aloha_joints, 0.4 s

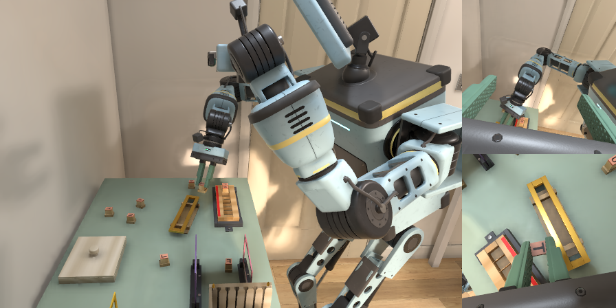R joints 104 56 -92 122 -111 54 23, 484 -158 110, 35 40 -85, 74 -67 0, 19. L joints 105 24 -30 85 -54 83 -29, 464 59 530, -25 -94 -22, -97 25 2, 110. Torso joints 438. Base. Camera 737 743 651, -32 -85 -42, -94 34 4
[1.824, 0.412, -0.524, 1.484, -0.938, 1.450, -0.505, 1.00, 1.821, 0.973, -1.609, 2.132, -1.940, 0.951, 0.404, 0.17, 0.438, 0.000, 0.000, 0.000]

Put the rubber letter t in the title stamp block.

[1.825, 0.411, -0.524, 1.482, -0.938, 1.451, -0.505, 1.00, 1.809, 1.137, -1.674, 2.257, -1.679, 0.870, -0.189, 0.08, 0.438, 0.000, 0.000, 0.000]
